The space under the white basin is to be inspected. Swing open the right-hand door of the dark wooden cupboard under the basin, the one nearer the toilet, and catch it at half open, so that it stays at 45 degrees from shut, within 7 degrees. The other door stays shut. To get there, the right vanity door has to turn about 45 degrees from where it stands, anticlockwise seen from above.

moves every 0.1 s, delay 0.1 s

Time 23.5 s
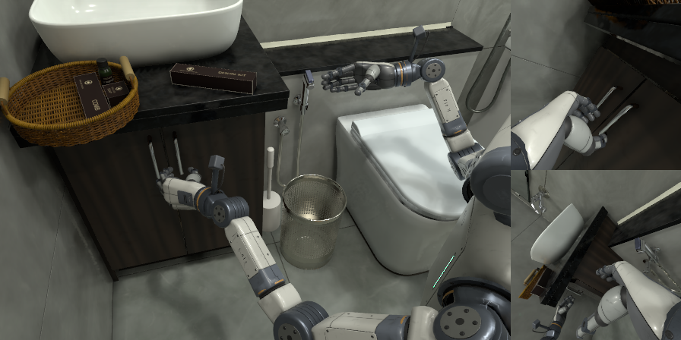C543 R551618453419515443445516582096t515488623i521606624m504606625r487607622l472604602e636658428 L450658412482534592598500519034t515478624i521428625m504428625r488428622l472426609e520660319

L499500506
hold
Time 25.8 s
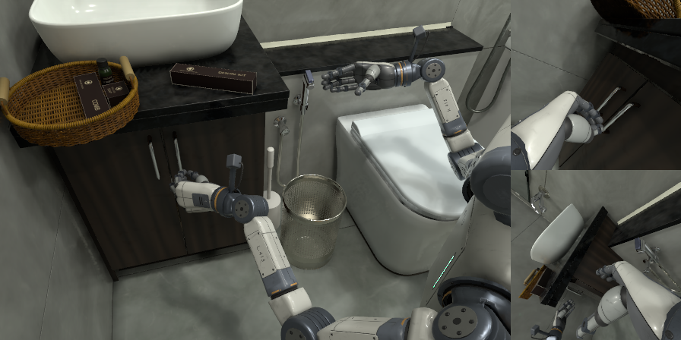C543 R551618453419514443445516582096t515488623i521606624m504606625r487607622l472604602e636658428 L458657404468535588594500534000t515458624i521445625m504442625r488449622l472447609e524667312

L528500475501491500500t501488496m500504499l500501500e503509481
L528500478500492499500t501493498i499505499m500501500e506509487
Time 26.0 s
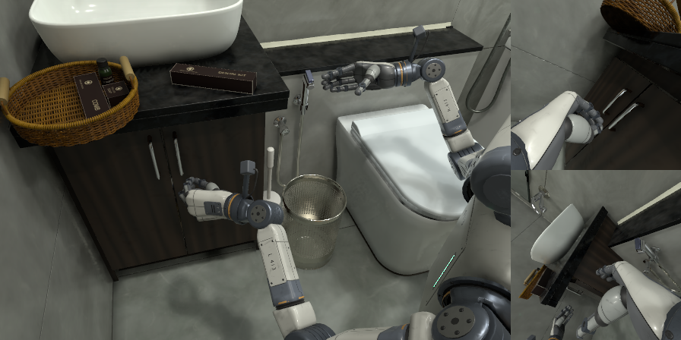C543 R551618453419514443445516582096t515488623i521606624m504606625r487607622l472604602e636658428 L466657397460534585590500543000t514454623i521446625m504446624r488449622l473447609e525669308

L526501481500493499500t501501501i500502500m500498501e507508492
L524501485500493500500t501501500m500499501e509508495
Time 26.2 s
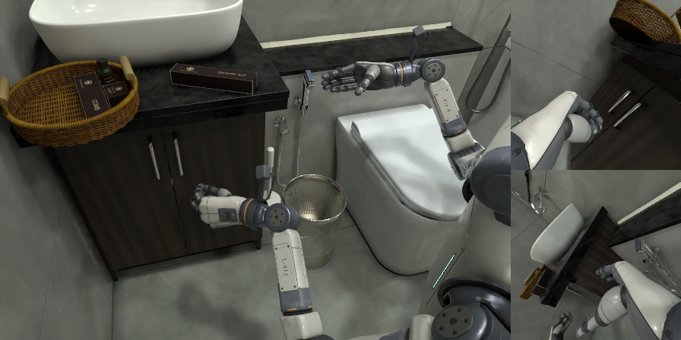C543 R551618453419514443445516582096t515488623i521606624m504606625r487607622l472604602e636658428 L472657393456534583588500547000t514455623i521446626m504445625r488449622l472448609e527671306

L521500488500494500500i500503499e509508499
L516500492500496500500t501498499i500503499m500501500e508506501
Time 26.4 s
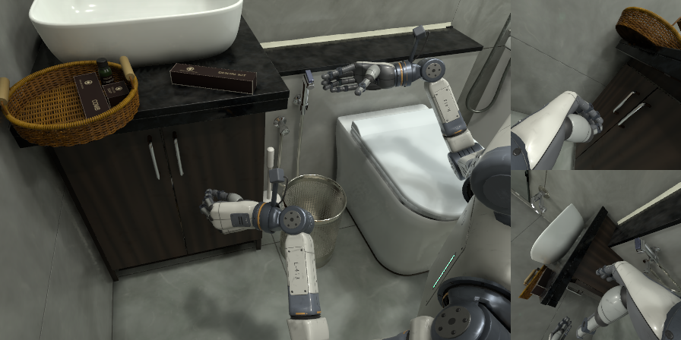C543 R551618453419514443445516582096t515488623i521606624m504606625r487607622l472604602e636658428 L475657391452534581586500551000t514457624i521446626m504444625r488449622l472448609e529673306

L511500495501497500500i500503499e506504501
hold
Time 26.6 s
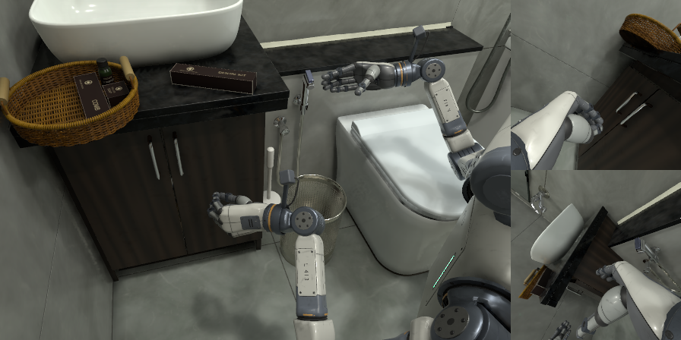C543 R551618453419514443445516582096t515488623i521606624m504606625r487607622l472604602e636658428 L478657389450534579585500553000t514457624i521447625m504445625r488449622l472448609e530674306

L502500500
hold
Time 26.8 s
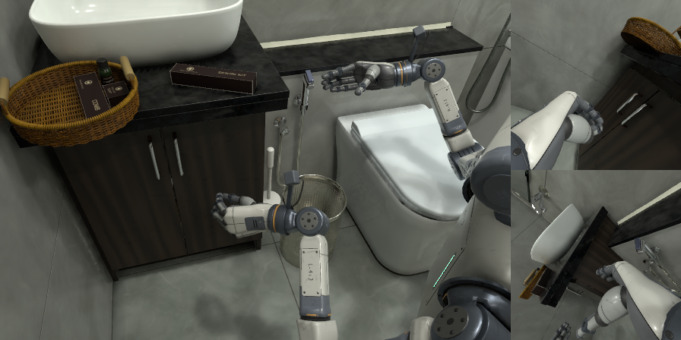C543 R551618453419515443445516582096t515488623i521606624m504606625r487607622l472604602e636658428 L479657389449534579584500554000t514457624i521447625m504445625r488449622l472448609e531674306

hold
L491501507499503500500l500499500
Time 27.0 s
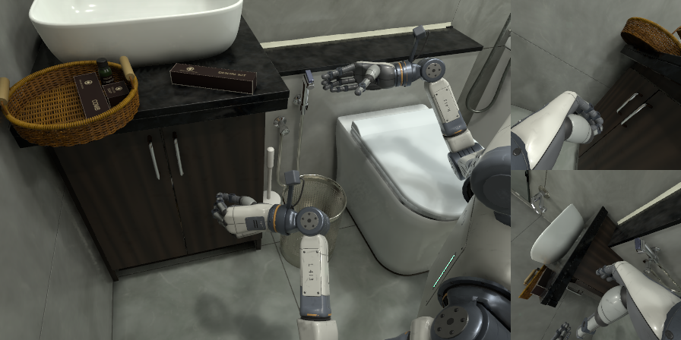C543 R551618453419515443445516582096t515488623i521606624m504606625r487607622l472604602e636658428 L479657389449534579584500554000t514457624i521447625m504445625r488449622l472448609e531674306

L481501514499507500500t501503500i500497500m500496500r500495500l499494501
L471500519499511500500t501513501i500488501m500489501r500486501l499489501
